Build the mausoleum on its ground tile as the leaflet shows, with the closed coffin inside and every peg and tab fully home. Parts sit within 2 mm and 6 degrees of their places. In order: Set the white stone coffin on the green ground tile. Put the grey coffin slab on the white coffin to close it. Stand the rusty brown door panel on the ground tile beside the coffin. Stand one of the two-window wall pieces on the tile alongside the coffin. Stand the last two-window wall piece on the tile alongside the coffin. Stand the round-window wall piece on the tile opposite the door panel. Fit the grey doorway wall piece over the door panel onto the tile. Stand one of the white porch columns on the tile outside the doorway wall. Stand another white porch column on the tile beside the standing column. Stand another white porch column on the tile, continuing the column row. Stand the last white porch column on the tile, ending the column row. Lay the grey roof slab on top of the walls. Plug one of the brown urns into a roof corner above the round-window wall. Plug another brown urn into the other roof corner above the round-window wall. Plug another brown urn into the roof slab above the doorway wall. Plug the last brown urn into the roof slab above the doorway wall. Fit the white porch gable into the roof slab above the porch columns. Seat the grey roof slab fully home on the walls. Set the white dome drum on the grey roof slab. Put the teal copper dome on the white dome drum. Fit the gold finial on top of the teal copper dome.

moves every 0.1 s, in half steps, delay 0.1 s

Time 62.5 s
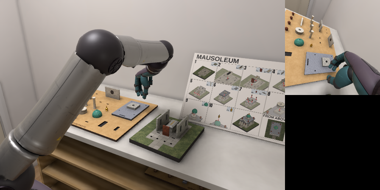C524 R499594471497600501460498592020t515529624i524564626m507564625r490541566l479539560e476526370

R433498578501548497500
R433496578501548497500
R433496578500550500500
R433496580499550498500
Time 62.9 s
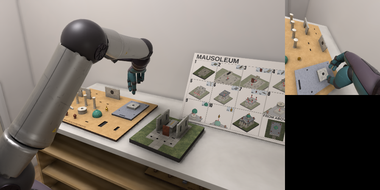C524 R488594484499600501486499599020t515529624i524564626m507564625r490541566l479539560e466522377

R433498580499550498500
R433498580499550498500
R433496580501550497500
R433498580502550499500
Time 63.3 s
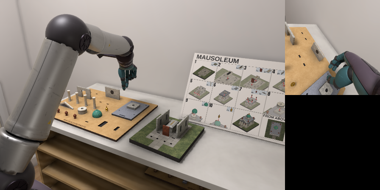C524 R478594496499600500513500599020t515529624i524564626m507564625r490541566l479539560e454521387

R433500578502550499500
R436508574500548500500
R440518570499544498500
R455528553499534498500
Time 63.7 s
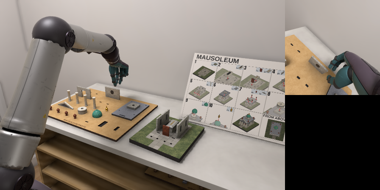C524 R468595509499600500538500592020t515529624i524564626m507564625r490541566l479539560e441525398

R473536533501522497500
R488528514
hold
hold
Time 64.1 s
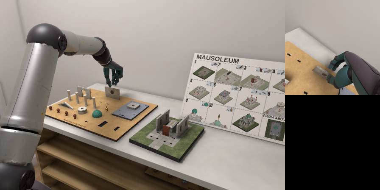C524 R463600515500600500549500587020t515529624i524564626m507564625r490541566l479539560e437528403

hold
hold
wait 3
R502498495
hold
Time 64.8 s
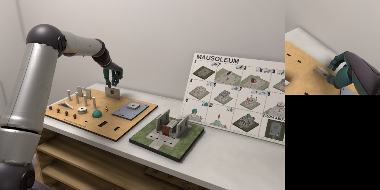C524 R463601515500600500549500587020t515529624i524564626m507564625r490541566l479539560e436529404

hold
hold
hold
R501512497
R499526498
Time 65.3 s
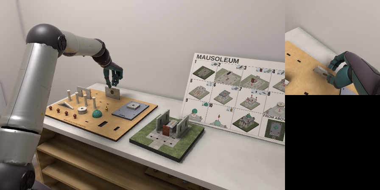C524 R463601514500600500549500587020t515529624i524564626m507564625r490541566l479539560e436529404

R499538498
R499540498501502502500
R501528497
hold
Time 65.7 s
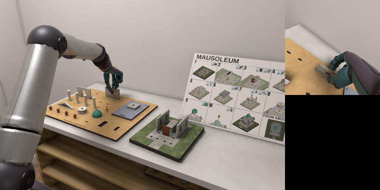C524 R463606515500600500550500587020t515529624i524564626m507564625r490541566l479539560e436530405

R500504496500500500500
hold
hold
hold
Rt500504500i500494500m500495500
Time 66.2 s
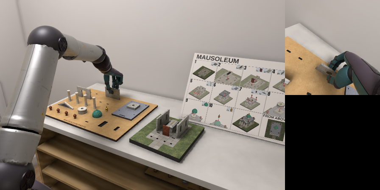C524 R463608514500600500550500587020t515529624i524564626m507564625r490541566l479539560e436530405

hold
Ri500494500m500495500
Rt500503501i500494500m500495500
Rt500503501i500494500m500495500
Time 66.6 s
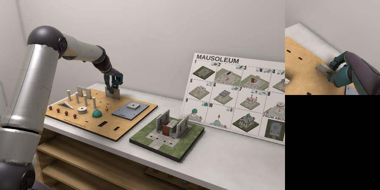C524 R463608514500600500550500587009t515533624i524557626m507558625r490541566l479539560e436530405

Rt500504500i500493500m500495500
Rt500506500m500494500
Rt500505498i499497498m499499499
Rt501511496i498495497m499497497r500500498l500500498
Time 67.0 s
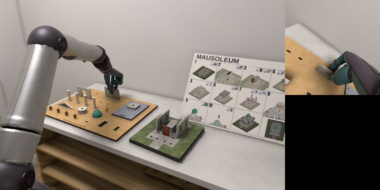C524 R463607514500600500550500587003t515535625i524552626m507553626r490541566l479539560e436530405

Rt502518493i497492496m499494496r500500497l501500497
R501496497t502520493i498493496
R501488497r500500497l501501497
R503478497i498492496r500500497
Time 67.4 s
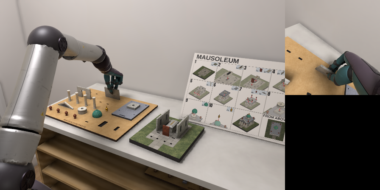C524 R463608514500600500550500587001t515536624i524552626m506553624r490540563l479539557e436530405

R514462492l500500498
R531454485t502517494r500500497l500500498
R561458470
R592468455500502500500i498490496r500501497l500501498
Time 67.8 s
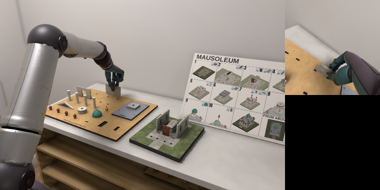C524 R465602513500600500550500587001t515537624i524553626m506554625r490540559l479540554e437529404

R615482437
R623490425502504499500
R623496415r499501499l500501499
R621496406
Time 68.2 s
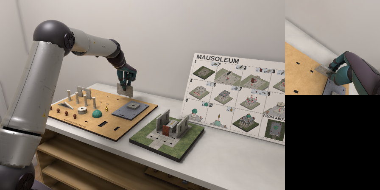C524 R483600505500600500551500586001t515537624i524553626m506554625r490541557l479541552e444526398

R616496400502502499500
R615492396501504497500r500501499
R610486394
R609480392
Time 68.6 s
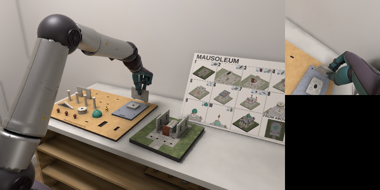C524 R503599488501600501553498585001t515537624i524553626m506554625r490543556l478542551e452521386

R604470390502502499500
R601464389
R597456388502504499500e531484429
R595454389
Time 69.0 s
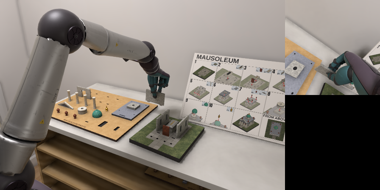C524 R520594471502600502554497584001t515537624i524553626m506554625r490543556l478542551e458518375

R593456390
R588464394500502500500
R576484408
R561512427500502500500
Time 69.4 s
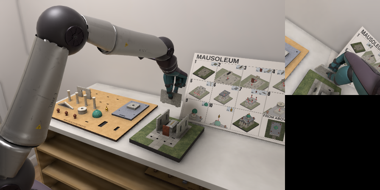C524 R533589456502600502555497584001t515537624i524553626m506554625r490543556l478542551e461516368

R537546454
R520572474
R506578489
R500568496
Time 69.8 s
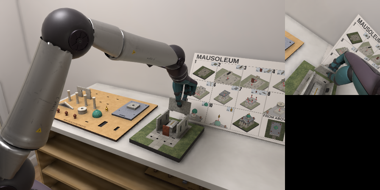C524 R539595449502600502555497583001t515537624i524553626m506554625r490543556l478542551e465517364

R498544496
R499522498
hold
hold
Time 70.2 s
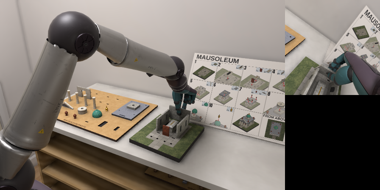C524 R539603449502600502555497583001t515537624i524553626m506554625r490543556l478542551e467519365

hold
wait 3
R497498499t503517494i497489496
hold
hold
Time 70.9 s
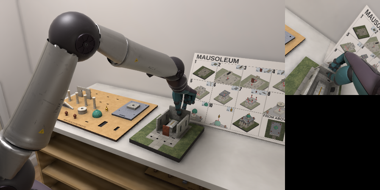C524 R539603449502600502555497583001t515537624i525553626m506554625r490543556l478542551e467519365

R496500502494506496500
R496502502489510494500
R493502499489510494500
R493500494
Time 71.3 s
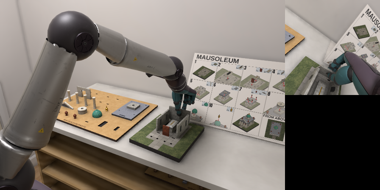C524 R539603449503600500557498582001t515537624i525552626m506554625r490543556l478542551e466519367

R494500492
R495502493
R497506497
R497508499
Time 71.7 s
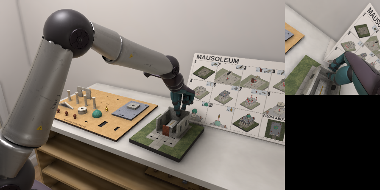C524 R538604448505600497559500580001t515537624i525552626m506554625r490543556l478542551e464518369

R499508498
R499506498
R499506498
R497506499
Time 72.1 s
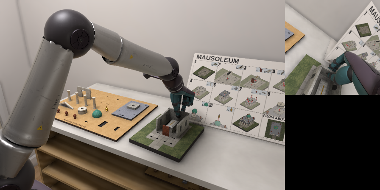C524 R538605448505600497559500580001t515537624i525552626m506554625r490543556l478542551e464518369

hold
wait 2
Ri496489495
R499500498t503513496i497492497m500495498
Rt501504499i499497499m500498499
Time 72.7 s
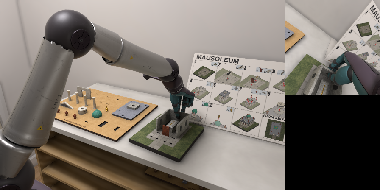C524 R538606448505600497559500580001t515537624i524552626m506554625r490543556l478542551e464518369

R499498498t500499500i501501500m500501500
Rt500497500i501503500m500503500
Rt500495500i501507501m500505500
Rt501491499i500513499m500510500r500500503l500499501
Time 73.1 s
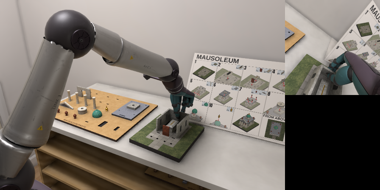C524 R538606448505600497559500580006t514534625i525555626m507556625r490543556l478542551e464518369

Rt501495500i499509499m500508500r500499504l500498505
Rt500498500r500498507l500499504
Rt500501500i499500500
Rr500501503l501500502
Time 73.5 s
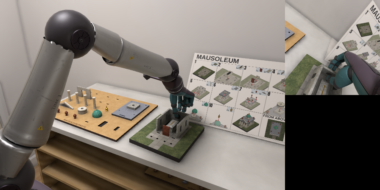C524 R538606448505600497559500580021t515528624i524565625m507564625r490541561l478540555e464518369

R499494498r500500502
R499478498r500500502l500500502
R497458499l500500502
R489442505r500499501
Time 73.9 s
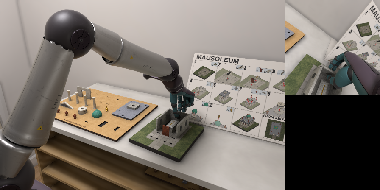C524 R538605448505600497559500580020t515529624i524564625m507565625r490541565l478540558e463518369

R473438513
R446448531500498500500l500499501
R417462550
R392480564501496502500
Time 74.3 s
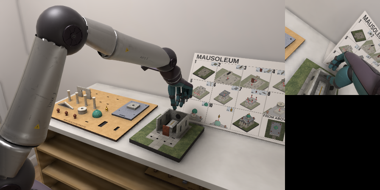C524 R535597450505600497559500581020t515529624i524564625m507565625r490540566l478540559e460516368

R378490572l501500500
R373496574501496502500
R370496578501496502500
R370498578501496502500
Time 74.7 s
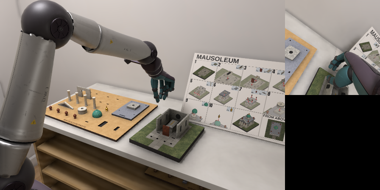C524 R517594461504600497558500582020t515529624i524564625m507565625r490540566l479539559e451514371

R370498578501496502500
R372498577503496501500
R370498578503496501500
R372498577503496501500
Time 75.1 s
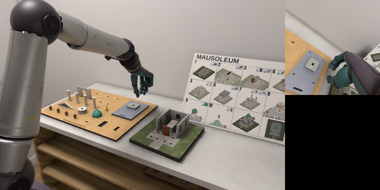C524 R494594475503600498556500583020t515529624i524564625m507565625r490540566l479539559e443513376

R370498578501496502500
R372500577501496502500
R369500576501496502500
R372498577
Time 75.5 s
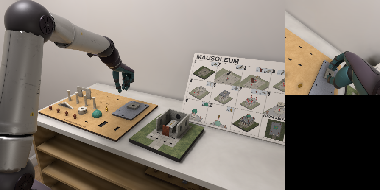C524 R476594486503600498554500584020t515529624i524564625m507565625r490540566l479539559e438514381

R372498577503496503500
R372498577
R371500575502496504500
R369498576501496502500
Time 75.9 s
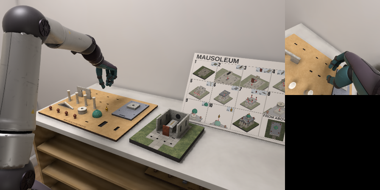C524 R456594498502600499553500585020t515529624i524564625m507565625r490540566l479539559e432517389

R373500574501496502500
R382508571503496501500
R397520560
R426532541
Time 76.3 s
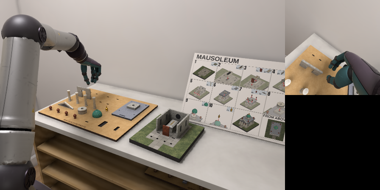C524 R434595511501600500551500586020t515529624i524564625m507565625r490540566l479539559e423525400

R456538525501498502500
R480528510
hold
R497504499
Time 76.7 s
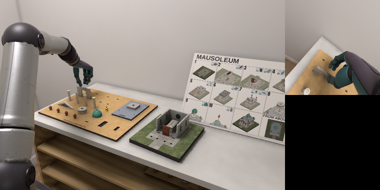C524 R426600516500600500550500587020t515529624i524564625m507565625r490540566l479539559e421528404

hold
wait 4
R503498497
hold
hold
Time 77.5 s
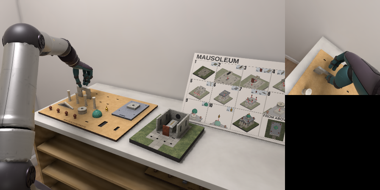C524 R426601516500600500550500587020t515529624i524564625m507565625r490540566l479539559e421528404

R502510495e505502502
R502522495e504504505
R502532495e503506507
R500532496e499506507
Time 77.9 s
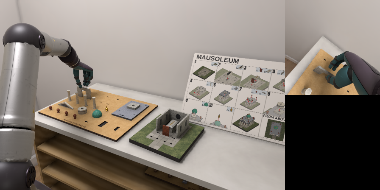C524 R426602516500600500550500587020t515529624i524564625m507565625r490540566l479539559e422528404

R500524496e499506507
hold
hold
hold
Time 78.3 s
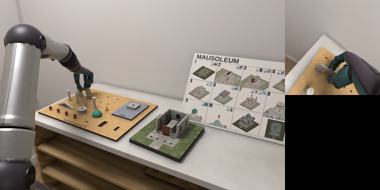C524 R426607515500600500550500587020t515529624i524564625m507565625r490540566l479539559e422529405

hold
Rt500504500i500495500m500495500
hold
Rt500504500i500495500m500495500
Rt500504500i500495500m500495500
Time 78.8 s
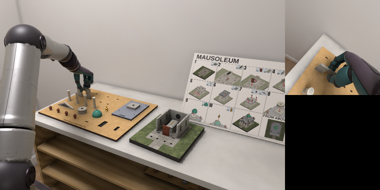C524 R426607515500600500550500587013t515532624i524560625m507560625r490540566l479539559e422529405

Rt500504500i500495500m500495500
Rt500504500i500494500m500495500
Rt500504500i500494500m500495500
Rt500501500i500498500m500499500
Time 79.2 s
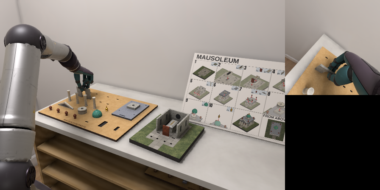C524 R426607515500600500550500587004t515536625i524554626m507555625r490540566l479539559e422529405

Rt501508497i499497498m499498498r500500499l500500499
Rt501515495i498494497m499495497r500500497l500500497
Rt502518493i498492496m499493496
Rt502516494r500500497l501500497
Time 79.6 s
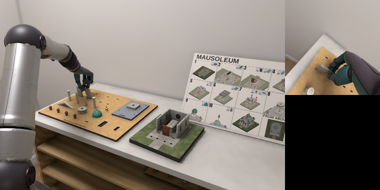C524 R426607515500600500550500587001t515538624i524554626m506554625r490540564l479539557e421529405

R501492497t502516494i498490496m499492496r500500497
R501482497l501501498
R508468494r500500497l500500498
R519456488
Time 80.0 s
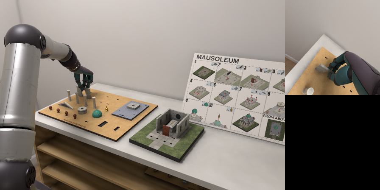C524 R426606515500600500550500587001t515538624i524553625m505554625r490540561l479540555e422529405

R546454475502502499500r500501497l500500498
R576462460
R604476442
R616488426r499501499l500501499
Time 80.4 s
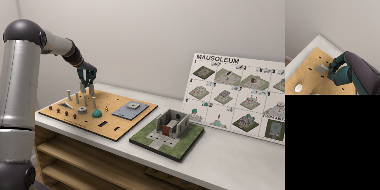C524 R436599511500600501551499586001t515538624i525553625m505554625r490541558l479540552e426524399

R619494412500502500500
R617496402
R615498396r500501499l500501499
R613498392501502497500
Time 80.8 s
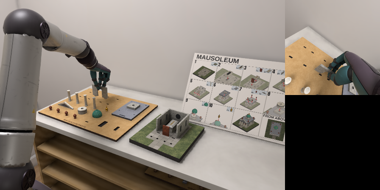C524 R452599499500600501551499586001t515538624i525553625m505554625r490541557l478541552e431519391

R613498390
R610498389501504497500
R610496389
R608494390
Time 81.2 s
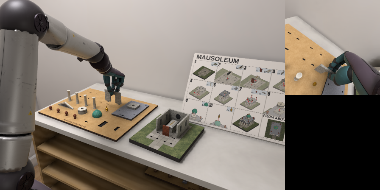C524 R472598480502600501552498585001t515538624i525553625m505554625r490542556l478541551e437512376

R606486391500502500500
R604476390500502500500
R599462390
R596446391500502500500
